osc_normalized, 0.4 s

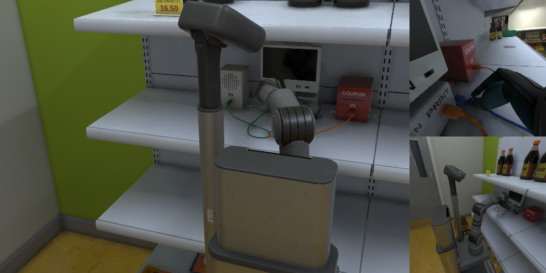R 525 51 31, 77 -5 -64, -7 -100 -1, 0, tips 12 30 105, 14 45 106, 5 37 61. Base. Camera -855 -177 593, 83 37 -42, 39 -92 -4

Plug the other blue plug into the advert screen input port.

[0.082, 0.002, -0.086, 0.000, 0.000, 0.000, 0.91, 0.004, 0.007, -0.001, -0.001, 0.003, -0.006, 0.000, 0.000, 0.000, 0.000, 0.000, 0.000]
